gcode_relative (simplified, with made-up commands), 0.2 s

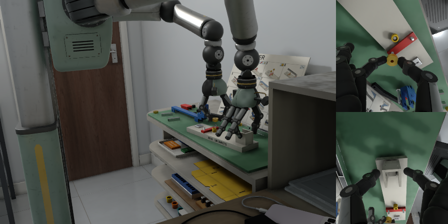R 529 -183 850, 0 0 -100, -95 -30 0, 46, tips 0 -33 145, 23 102 129, 0 31 146, -23 101 131. L 499 5 856, 1 0 -100, -89 46 -1, 19, tips 0 19 144, 23 -78 145, 0 -17 146, -23 -84 143. Base. Camera 30 -1125 1203, 24 94 -25, 96 -26 -6

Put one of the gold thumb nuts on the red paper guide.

T1 G91 G1 X0.0 Y0.0 Z0.0 A0.0 B0.0 C0.0 S37.3
T1 M100 (thumb) 0.0 4.7 -0.2
T1 M100 (middle) 0.0 -4.1 0.1
T2 G91 G1 X0.0 Y0.0 Z0.0 A0.0 B0.0 C0.0 S4.1
